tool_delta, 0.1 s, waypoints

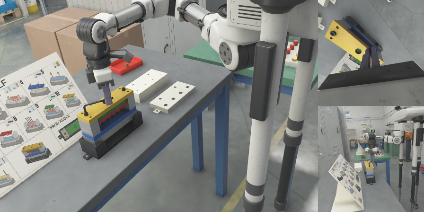R -210 518 826, 0 100 1, 32 0 -95, 5. Base. Camera 698, -6 56 83, 99 10 0

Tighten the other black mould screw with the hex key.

R499514500500500519495 B500500500
